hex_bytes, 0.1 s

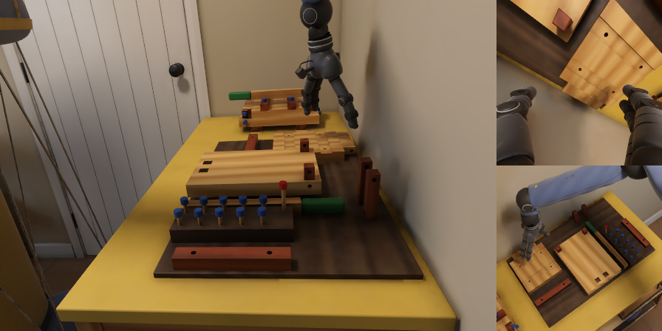R 208 254 900, 17 98 11, -45 -2 89, 152, tips 0 -89 177, 15 88 178, -15 87 178. Base. Camera 394, -3 40 92, 100 8 0

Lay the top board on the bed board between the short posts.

7B98148108187D986300E800800800800800800800800800800800800
